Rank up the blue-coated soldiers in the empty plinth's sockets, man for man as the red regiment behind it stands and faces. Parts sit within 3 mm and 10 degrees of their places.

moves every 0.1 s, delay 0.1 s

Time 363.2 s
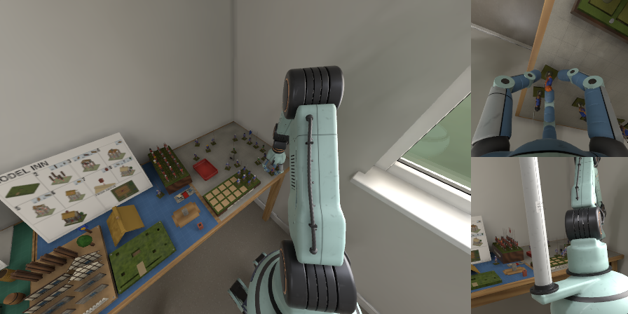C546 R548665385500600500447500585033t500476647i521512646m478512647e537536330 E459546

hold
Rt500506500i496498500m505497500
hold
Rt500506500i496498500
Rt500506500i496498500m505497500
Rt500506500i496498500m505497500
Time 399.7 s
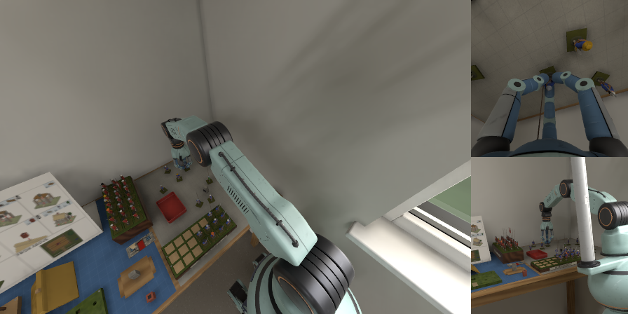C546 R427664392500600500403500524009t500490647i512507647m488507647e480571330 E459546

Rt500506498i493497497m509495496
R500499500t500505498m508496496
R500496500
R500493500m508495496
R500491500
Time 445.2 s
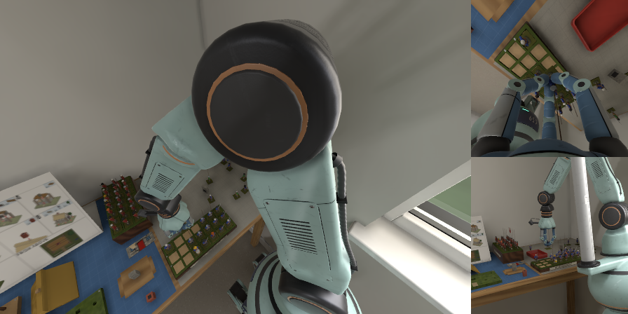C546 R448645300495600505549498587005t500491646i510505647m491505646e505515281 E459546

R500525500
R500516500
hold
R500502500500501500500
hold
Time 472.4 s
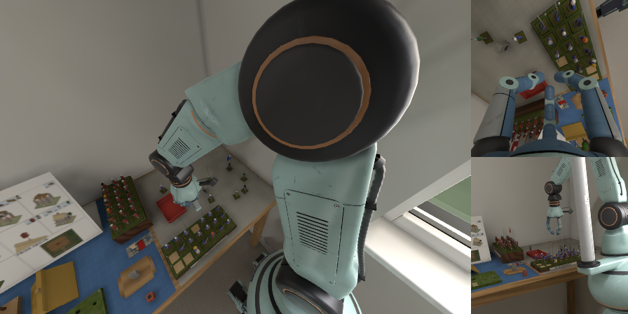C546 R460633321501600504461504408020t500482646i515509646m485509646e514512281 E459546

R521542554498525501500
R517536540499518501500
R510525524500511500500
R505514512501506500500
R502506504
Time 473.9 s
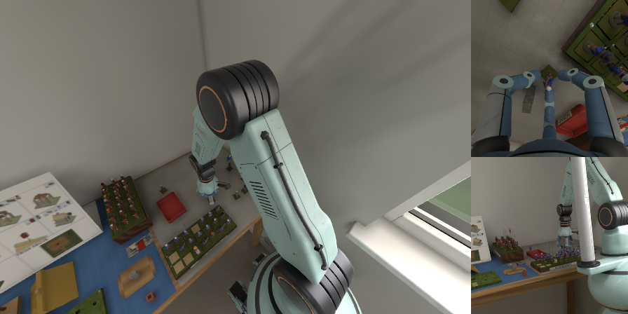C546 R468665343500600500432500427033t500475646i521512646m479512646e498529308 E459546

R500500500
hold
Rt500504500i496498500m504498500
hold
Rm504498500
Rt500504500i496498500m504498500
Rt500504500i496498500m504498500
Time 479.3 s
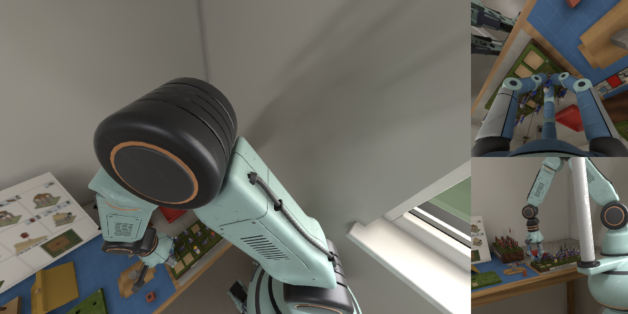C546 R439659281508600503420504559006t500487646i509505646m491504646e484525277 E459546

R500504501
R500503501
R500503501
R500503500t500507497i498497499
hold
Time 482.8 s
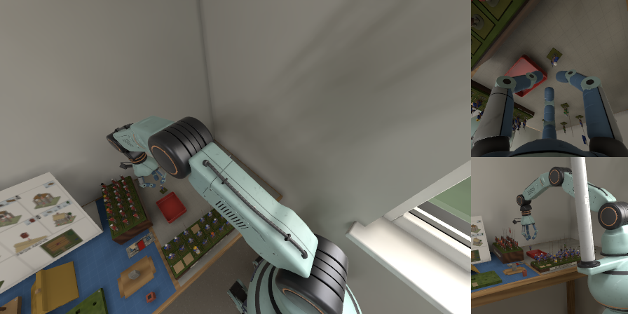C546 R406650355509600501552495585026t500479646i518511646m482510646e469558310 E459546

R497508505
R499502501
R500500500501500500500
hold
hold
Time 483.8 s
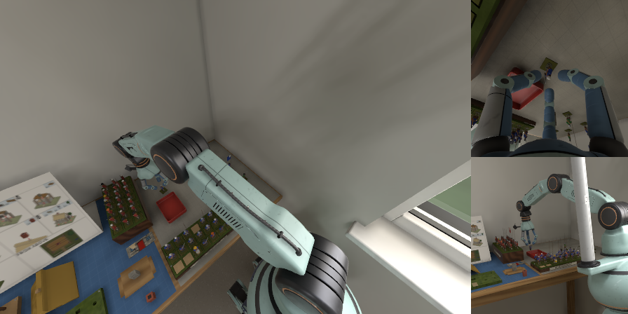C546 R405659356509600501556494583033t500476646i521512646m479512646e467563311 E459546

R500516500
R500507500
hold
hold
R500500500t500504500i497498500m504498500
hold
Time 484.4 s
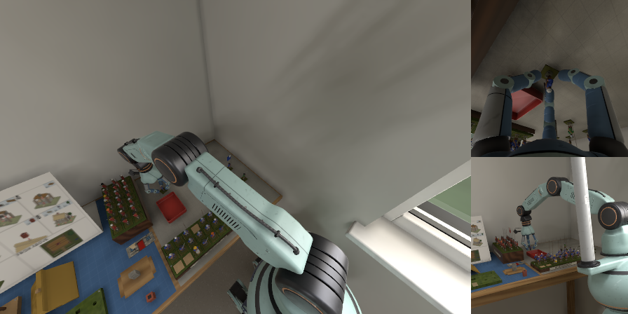C546 R405665356509600501556494583033t500476646i521513646m479512646e466567312 E459546

Rt500504500
Rt500504500i497498500m504498500
Rt500504500i497498500m504498500
Rt500504500m504498500
Rt500504500i497498500m504498500
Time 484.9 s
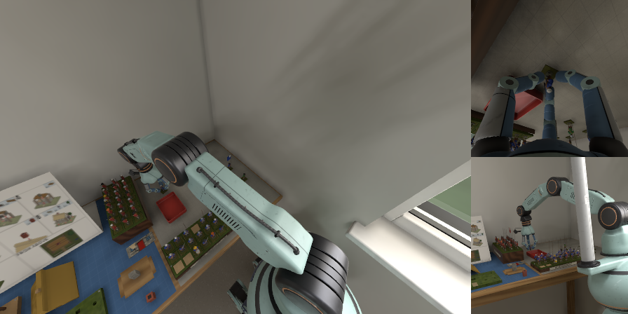C546 R405665356509600502556494583021t500483646i517510646m484509646e466567312 E459546

Rt500504500i497498500m504498500
Rt500504500m504498500
Rt500504500i497498500m504497500
Rt500504500i497498500m504497500
Rt500499500i497498501m500499500
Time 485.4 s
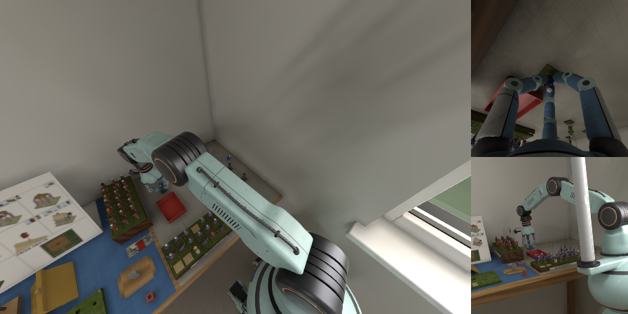C546 R405665356509600502556494583011t500488647i513507646m489506647e466567312 E459546

Rt500501500i499500500m502499499
Rt500504497i496498497m506496496
Rt500508496i493496495m509494494
R500498500
R500495500m507495496
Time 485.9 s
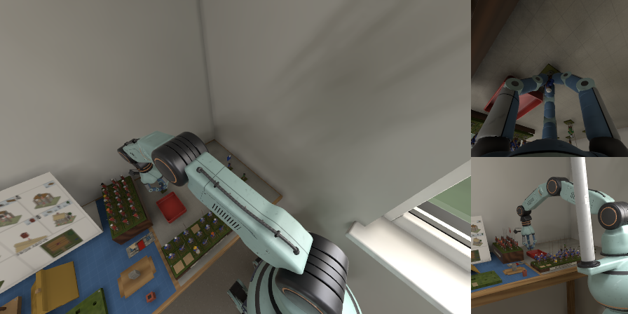C546 R405665356509600501556494583007t500489646i511507645m491506646e466567312 E459546

R500492500i495496497
R500491500
R500494500
hold
hold
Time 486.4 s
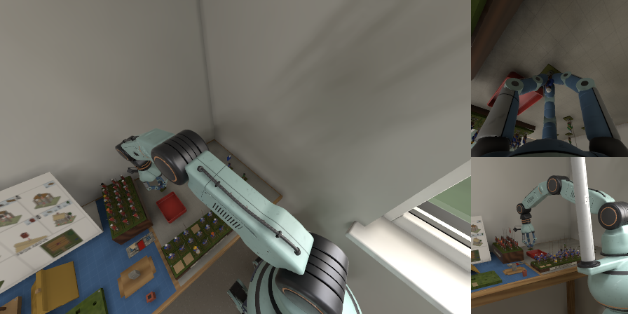C546 R405662356509600502556494583007t500489646i511507645m491506646e466565312 E459546

R500491500
R501480499
R505464493500496501500
R511452483499491500500
R520449469499484500500
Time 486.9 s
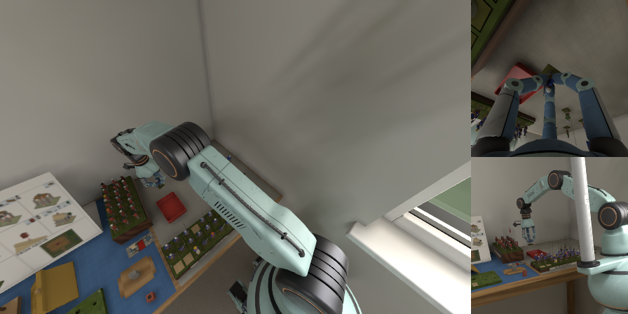C546 R406650354508600502552494585007t500489646i511507645m491506646e469559310 E459546

R528455456499476500500
R533470447498472500500
R536485444498470500500i495495497m506494497
R536495443498469499500
R536499443498469499500
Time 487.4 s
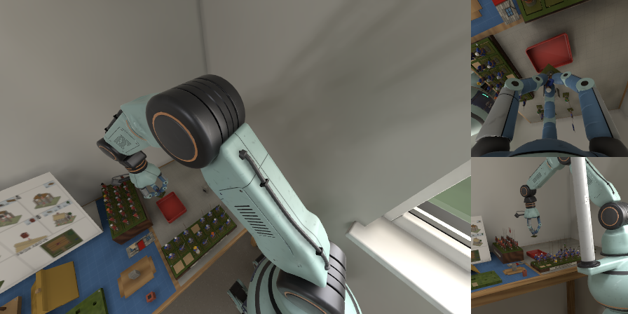C546 R423633329506600504507496600007t500489646i511506645m491506646e485530294 E459546

R536501443497469499500
R536501443497469498500
R536500443498469498500
R535501444498470499500
R533505448498472499500
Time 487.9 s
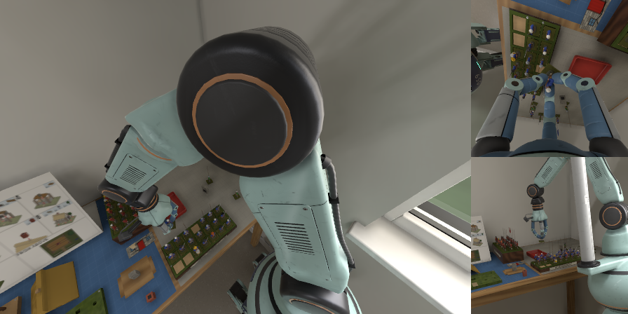C546 R444633295505600505446498584007t500489646i511506645m491505646e506514278 E459546

R528511456498476498500
R518523471498484498500
R509534484499491499500
R504540493
R501538498499499500500
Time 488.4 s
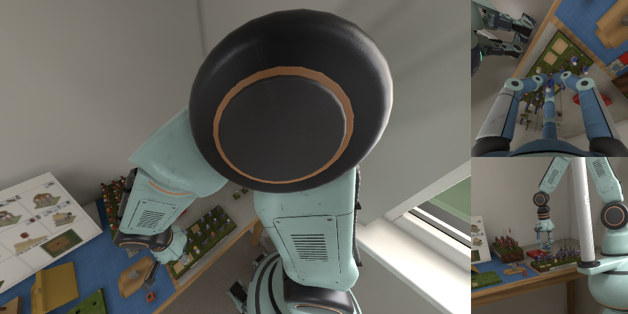C546 R454647281505600505425501567007t500489646i511506645m491505646e502515276 E459546

R500529500
R500517500i496495497m505494496
R501508500
hold
R500500500
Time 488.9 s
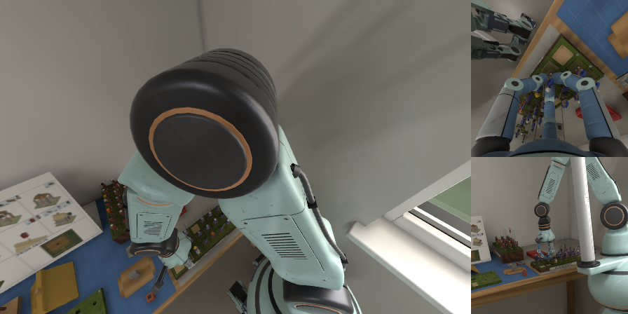C546 R454656281505600505425501566007t500489646i512506645m491505646e494519277 E459546

hold
hold
R499502499501501498500
R499504499501502497500
R499506500
R499506500
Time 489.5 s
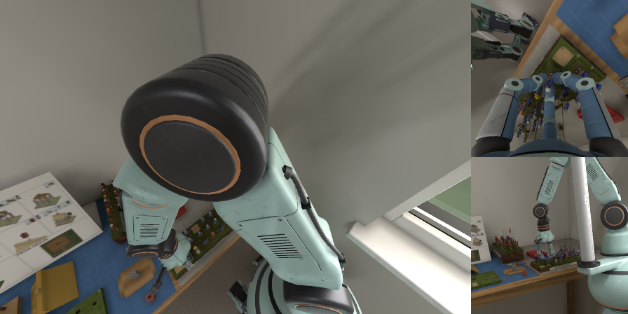C546 R453658280508600505427502568007t500489646i512506645m491505646e492520277 E459546

R500505501
R501504501
R501503501
R500503501
R500503501
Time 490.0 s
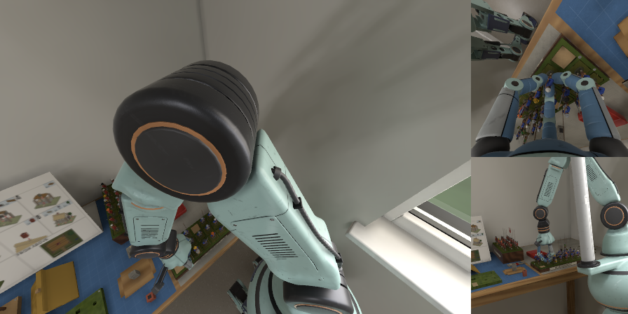C546 R453660281508600505426502568007t500489646i512506645m491505646e490521277 E459546

R500503500
hold
Ri497496498m504494497
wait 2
Rt500504498i498498499m502497498
Rt500501500i499500500m501500500
Rt500498500i502501500m498501500
Rt500496500i504502500m496502500
hold
Rm498501500
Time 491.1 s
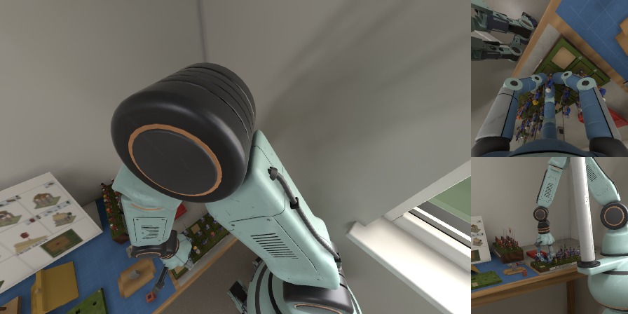C546 R453661281508600505427502568011t500487646i513507645m489506646e489522278 E459546

Rt500498500i500500501m497502500
Rt500498500i500500501
R500496500
R500489500m499501501
R500476500t500499501
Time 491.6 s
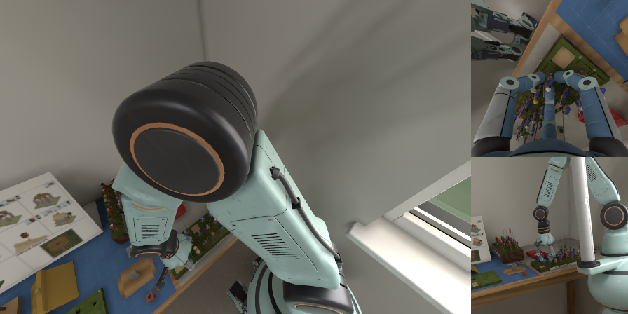C546 R454659281508600505427502568019t500483646i515508646m485509646e491520277 E459546

R500461500i500501500
R500451500t500499500
R500448501
R502453508
R505463519
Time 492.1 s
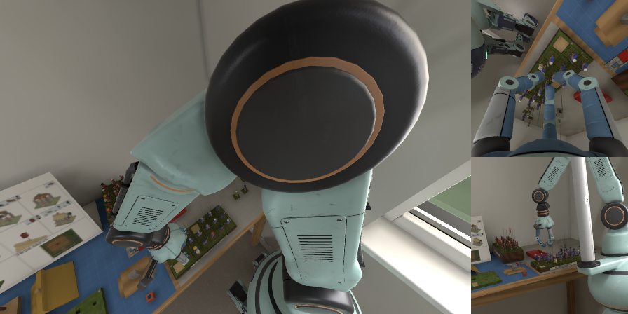C546 R454634282507600505426502568020t500482646i515509646m485509647e512511274 E459546

R510476533499500499500
R514489546
R517497555499500499500
R518500558
R518501559500499499500
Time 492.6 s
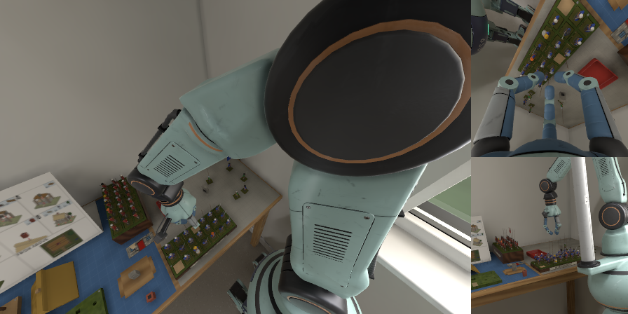C546 R461627304508600503426504568020t500482646i515509646m485509647e518510276 E459546

R518501559500499499500
R518500560500500499500
R518500560500500499500
R518501560499499499500
R518502560
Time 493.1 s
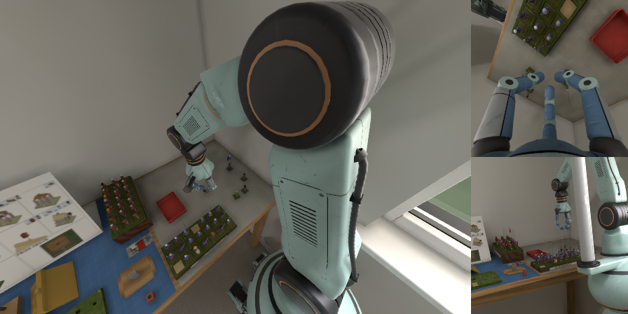C546 R471627337509600501426506567020t500482646i515509646m485509647e515512285 E459546

R518501560500500499500
R519501561500500498500
R519503561500499499500
R519507561500499499500
R518513558
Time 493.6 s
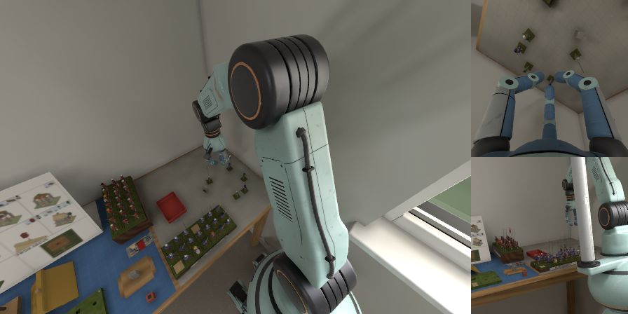C546 R482628373511599498425509566020t500482646i515509646m485509647e510523307 E459546

R516522554500500499500
R513524544
R508520530
R505512516501499500500
hold
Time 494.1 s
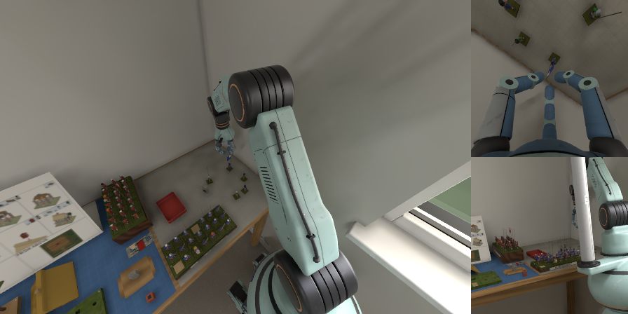C546 R488637393512599497425510565020t500482646i515509646m485509647e509535322 E459546

R500502501
hold
hold
hold
R499504500500501500500t500497500i503501500m497501499
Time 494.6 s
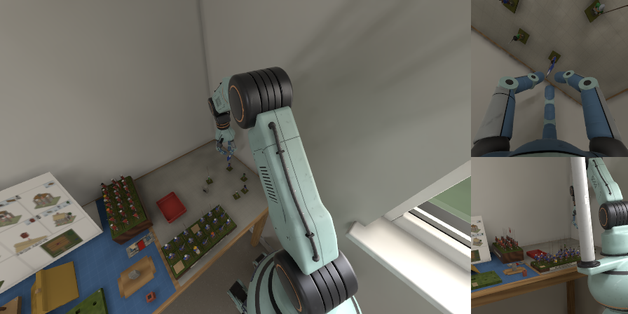C546 R488638393512599498425510565020t500482646i515509646m485509647e509535323 E459546

R499509501
R500518501m497501500
R500527500
R500536500
R500541500
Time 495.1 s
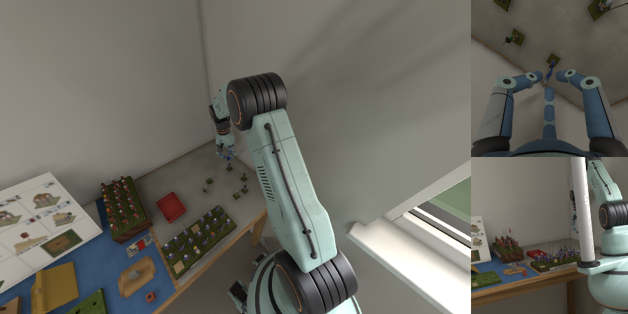C546 R488650394512599498425510566026t500479646i518510646m482510647e507540327 E459546

R500538500
R500530500500500500500
R500521499
R500512499
R500505500
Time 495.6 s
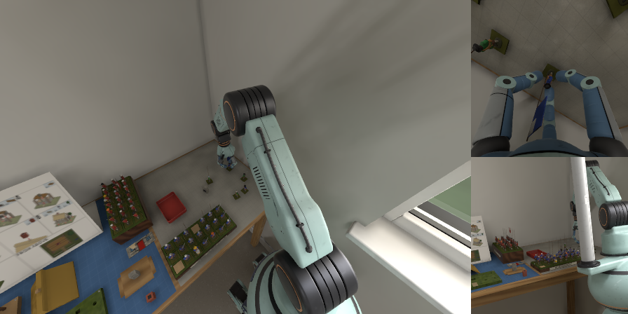C546 R488664393512599497425511566026t500479646i518510646m482510647e505547332 E459546

hold
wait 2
Rt500504500i496498500m504498500
hold
Rt500504500m505498500
Rt500504500i496498500m505497500
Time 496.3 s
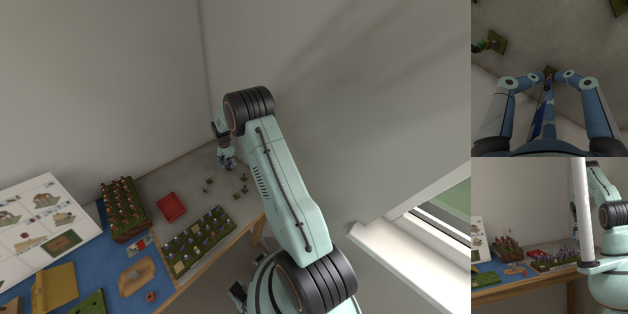C546 R488665393512599498425510566020t500482646i515509646m485509647e505548332 E459546

Rt500504500i496498500m505497500
Rt500504500i496498500m505497500
Rt500504500i496498500m505497500
Rt500504500i496498500m505497500
Rt500499500i496497500m501500499
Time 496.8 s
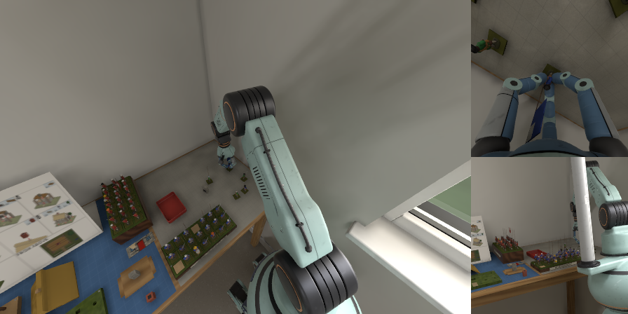C546 R488665393512599498425510566009t500487647i511506647m490506647e505548332 E459546

Rt500502499i497498498m504497497
Rt500506496i493496495m508495494
Ri495496496m507495496
R500499500t500506498i498497498m504496498
R500496500t500505498
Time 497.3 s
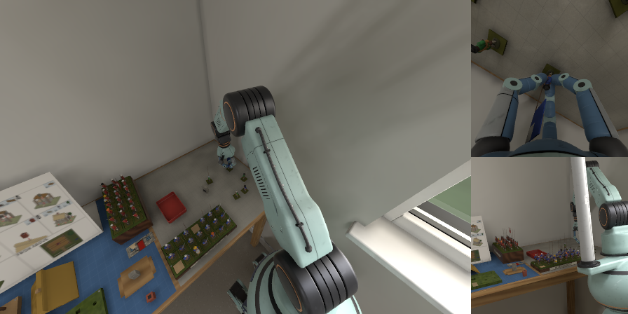C546 R488665393512599498425510566005t500487646i508506646m492505646e505548332 E459546

R500493500
R500491500
R500493500
R500496500
hold
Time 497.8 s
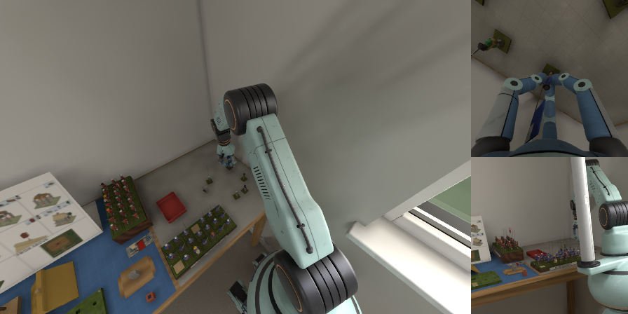C546 R488661393512599498425510566006t500487647i508506646m492505646e505546331 E459546

hold
Rt500506497i498496498m503495497
R500496500
R500489500
R499476497
R496460491500501500500
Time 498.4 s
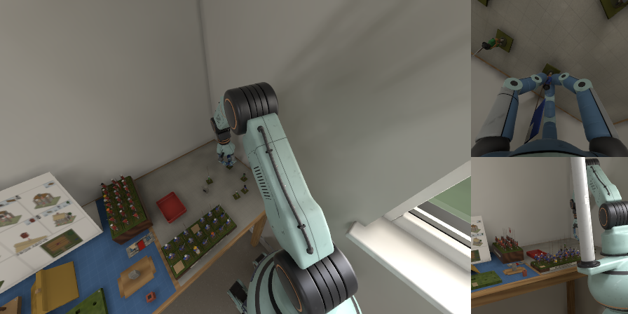C546 R488659393512599498425510566006t500487646i508505646m492505646e506545330 E459546

R491450478
R485446463500502499500
R481449452500503499500
R478457445499503500500t500507497m503494498
R477471442499503500500t500508496i497495498m504493497
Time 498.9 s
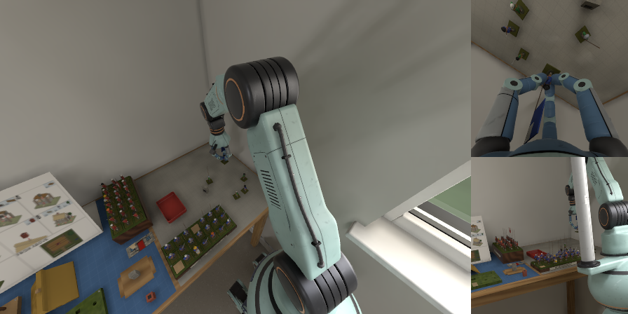C546 R481631376512599498428510568006t500487646i508505646m492505646e509524308 E459546

R477485441499504499500
R477495441499504499500
R477499441499503500500
R476500440499503500500
R476501441499503500500
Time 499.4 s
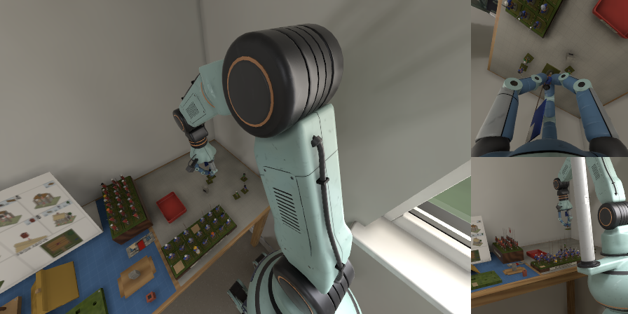C546 R470625346512599498432510572005t500487646i508505646m492505646e510516293 E459546

R477503442499504500500
R477506443499504500500
R480513449499503500500
R484523460499502500500
R489535475
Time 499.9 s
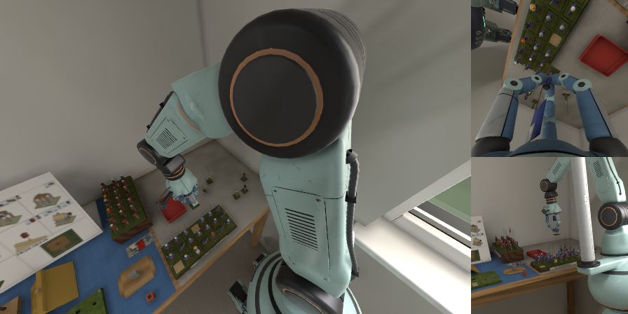C546 R457628316513599497436511576005t500487646i508505646m492505646e510513283 E459546

R495544488499501500500i498494498
R499547496
R500541499
R500532500
R500520500
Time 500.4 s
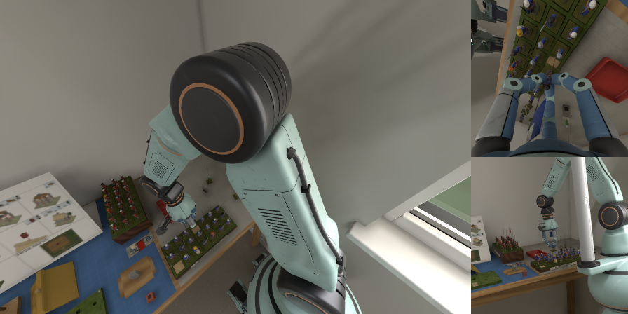C546 R455652308513599496438512577005t500487646i509505646m492504646e495522289 E459546

R500511500t500507497i499496498m503495498
Rm502496498
Rt500506497
Ri499497499
hold
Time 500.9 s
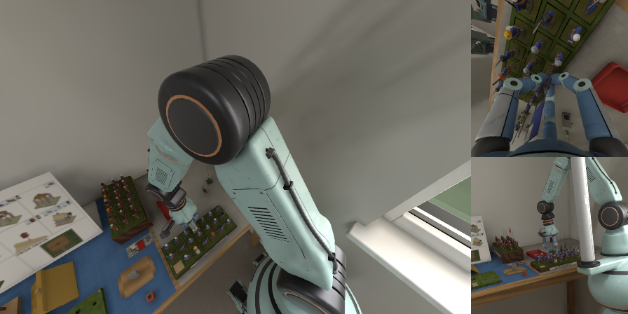C546 R455656309513599496437511577006t500487647i509505646m492505646e493523290 E459546

R501501500
R501504499501499500500
R501505499501499499500
R500506500
R500505501
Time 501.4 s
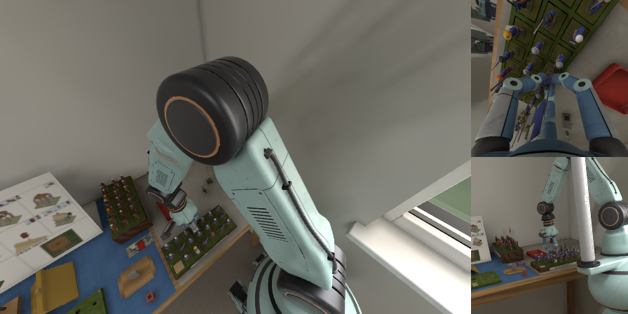C546 R455657308513599497437511577006t500487646i509505646m492505646e492524290 E459546

R501504501
R501504501
R501504501
R501503501
R500503500
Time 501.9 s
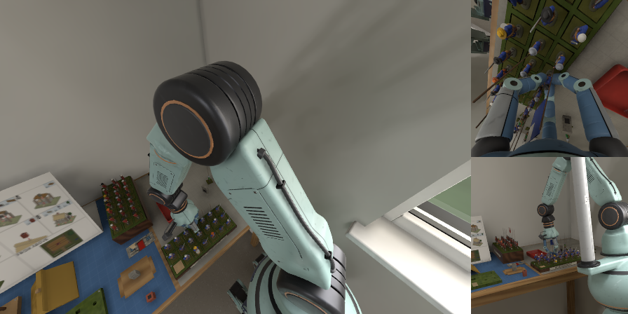C546 R455660309514599497437511577006t500487646i509505646m492505646e490525292 E459546

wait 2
Rt500505498m502496499
Rt500502500i499499500m501499500
Rt500499500i501501500m499501500
Rt500497500i503502500m497502500
Rt500495500i505502500m496502500
R500501500t500496500i504502500m496502500
Rt500499500i504502500m495502500
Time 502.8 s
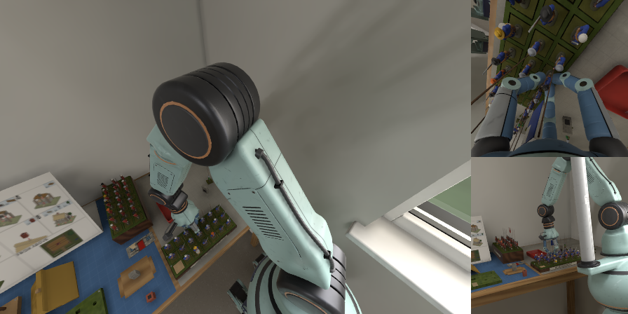C546 R455661309514599497437511577011t500484647i511506646m490506646e490525292 E459546

Rm496502500
R500498500i502501501
R500491500i501501501
R500481500
R500466499m499500500
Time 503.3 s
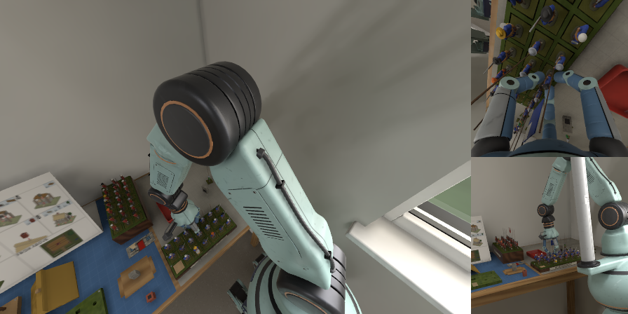C546 R455659309514599497437511577019t500482647i515509646m485509646e491525291 E459546

R500453500
R500447500
R500449500500501500500
R503462503500505500500
R508478507500511500500
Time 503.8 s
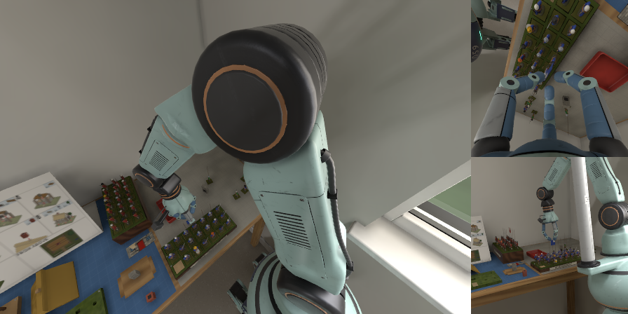C546 R455635309513599497437510577019t500482647i515509647m485509646e506515283 E459546

R515490514500520500500
R523498520501529501500
R527500524502535501500
R529500525501538501500
R530500526502539501500
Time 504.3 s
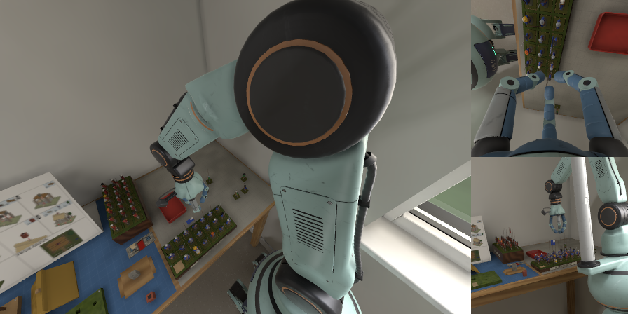C546 R466629319508599493483509598019t500482647i515509647m484509646e516512283 E459546

R530501526503539501500
R530500526502539500500
R530500525502538500500
R530500526503539500500
R530501526503539499500
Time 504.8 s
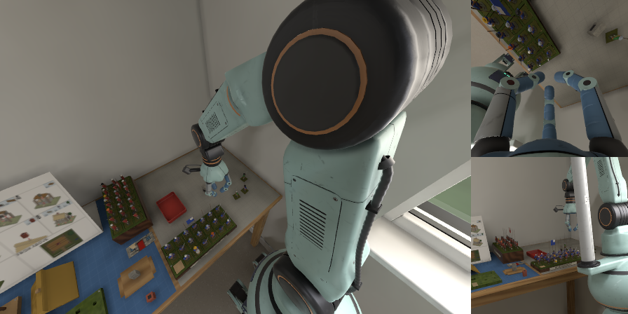C546 R481629332501600492548506588020t500482647i515509647m484509646e521511283 E459546

R530505525503538499500
R529512525503539498500
R529523526502539498500
R529534526502538498500
R528539524502536498500
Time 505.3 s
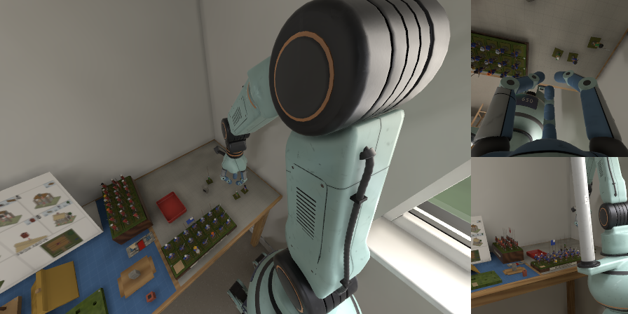C546 R499636348498600497597503524020t500482647i515509647m484509646e521513293 E459546

R525538521502533498500
R518529516502524498500
R511518510501514498500
R505509504501507499500
hold
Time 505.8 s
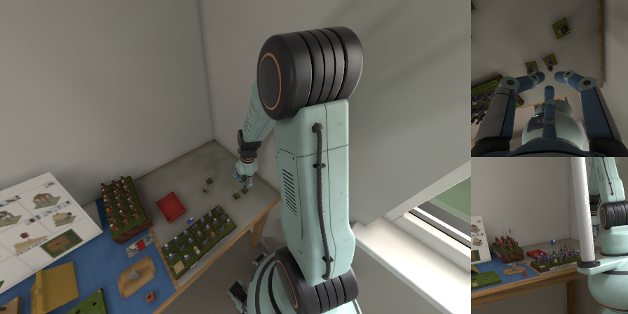C546 R510651356500600499598500479020t500482647i515509647m484509646e520519305 E459546

hold
hold
hold
hold
R499506500t500493500i506503500m494504500
R499513499
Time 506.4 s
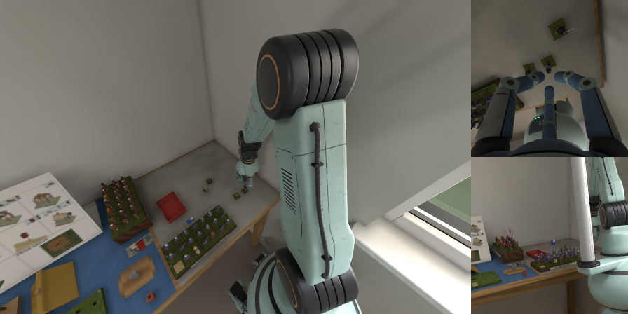C546 R510652357500600500597500478020t500482647i515509647m484509646e520520306 E459546

R499522499
R500528500
R500525500i501501500
R500516500500499500500
R500507500
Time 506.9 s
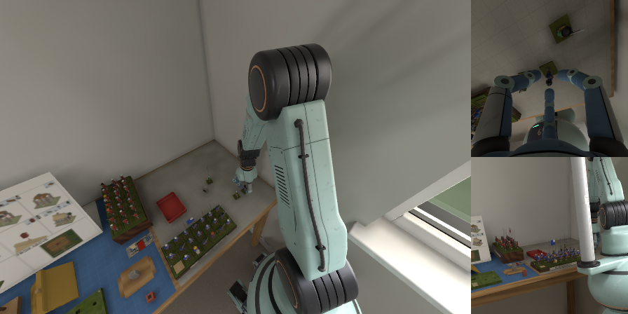C546 R509663356500600500597500478033t500476647i521512647m479512646e517525314 E459546

R500502500
hold
hold
Rt500506500i496497500m504498500
hold
Rt500506500i496497500m504498500
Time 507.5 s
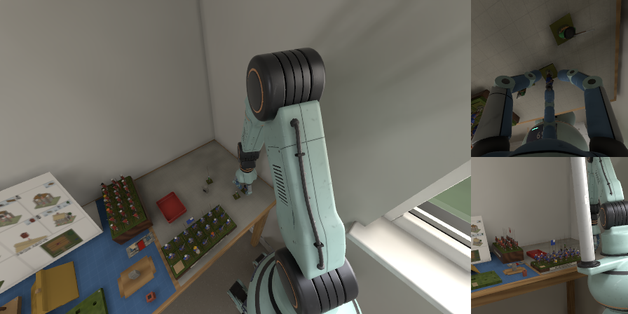C546 R509665357500600500598500478030t500478647i520511647m480512646e517526315 E459546

Rt500506500i495498500m504498500
Rt500506500i495498500m504498500
Rt500506500i495498500m504497500
Rt500506500i495497500m504497500
Rt500506500i495497500m504497500
